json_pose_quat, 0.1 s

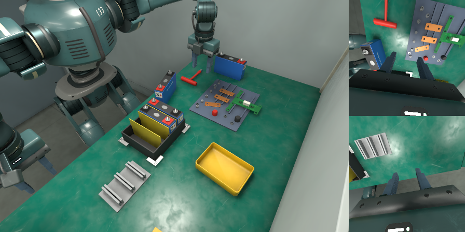R 400 -372 991, 0 0 -100, 8 -100 0, 46. L 408 271 964, -1 -1 -100, 100 3 -1, 56. Base. Camera 791 -312 1425, -47 49 -73, 76 65 -4
{"right": {"position": [0.400, -0.372, 0.991], "rotation": [0.001, 0.999, 0.042, 0.001], "gripper": 0.046}, "left": {"position": [0.408, 0.271, 0.964], "rotation": [0.000, -0.698, -0.716, 0.005], "gripper": 0.056}, "base": [0.000, 0.000, 0.000]}

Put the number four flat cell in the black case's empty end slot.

{"left": {"position": [0.410, 0.315, 0.963], "rotation": [0.003, -0.574, -0.819, 0.005]}}
